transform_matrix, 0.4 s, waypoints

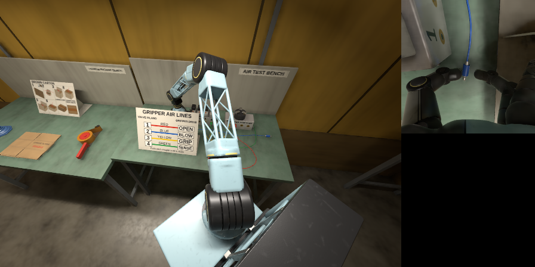R 758 -264 847, -13 -7 -99, -57 82 2, 25, tips 0 -25 158, 30 125 157, 0 23 160, -30 125 157. Base. Camera 1 155 1709, 52 -41 -75, -62 -78 0
matrix: -0.812 -0.569 -0.125 0.758 -0.566 0.822 -0.068 -0.264 0.142 0.016 -0.990 0.847; gripper: 0.025; thumb: 0.000 -0.025 0.158; index: 0.030 0.125 0.157; middle: 0.000 0.023 0.160; ring: -0.030 0.125 0.157
base: 0.000 0.000 0.000

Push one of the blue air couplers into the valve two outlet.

matrix: -0.795 -0.594 -0.123 0.753 -0.590 0.804 -0.072 -0.269 0.142 0.016 -0.990 0.841; thumb: 0.000 -0.026 0.158; index: 0.030 0.124 0.157
